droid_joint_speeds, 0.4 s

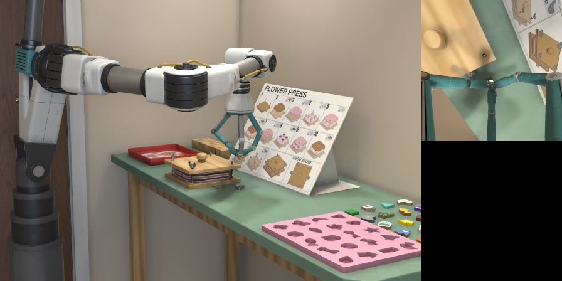R joints 90 67 -78 100 -92 96 -92, 517 -330 72, 0 0 -100, 57 -82 0, 10, tips 0 -11 167, 11 6 167, -9 5 167. Torso joints 259. Base. Camera -489 -1997 518, 47 86 -19, 88 -48 0

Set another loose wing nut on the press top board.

[-0.04, -0.16, 0.01, 0.02, -0.03, -0.03, 0.57, 1.00, 0.000, 0.000, 0.000, 0.000, 0.000, 0.000, 0.000, 0.000, 0.000, 0.000, 0.000, 0.000, 0.000]
